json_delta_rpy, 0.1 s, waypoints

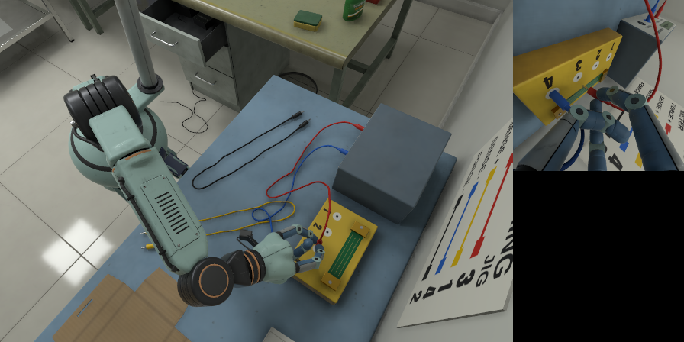R 680 -13 93, 42 76 -50, 25 43 87, 16, tips 0 29 102, 10 0 145, -9 1 145. Base. Camera 723 -209 744, -33 37 -87, 81 58 -6

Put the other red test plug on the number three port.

{"arm": {"position": {"x": -2.9, "y": -1.0, "z": -10.4}, "rotation": {"roll": 5.5, "pitch": 1.7, "yaw": 0.1}, "grip": 0.01, "thumb": {"thumb_x": 0.0, "thumb_y": -0.2, "thumb_z": -0.9}, "index": {"index_x": -11.3, "index_y": 0.3, "index_z": -5.0}, "middle": {"middle_x": 10.9, "middle_y": -1.2, "middle_z": -5.4}}, "base": {"forward": -0.5, "left": -0.5, "turn_left": 0.0}}
